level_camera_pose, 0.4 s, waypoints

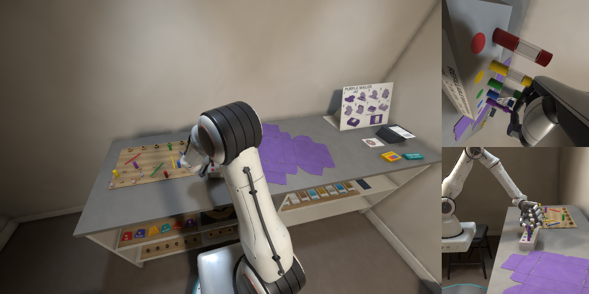R 139 585 560, 97 21 -10, 11 -3 99, 0, tips 25 54 154, 26 76 156, 9 63 92, -14 60 82, -31 59 74. Base. Camera 1519, 0 69 72, 100 0 0
R535646390597521490511497599000t500500500i500500500m500500500r500500500l500500500 B500500500

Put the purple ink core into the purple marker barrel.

R535648390597521490511498599000t501503499i501498499r499499501l501500500 B500499500
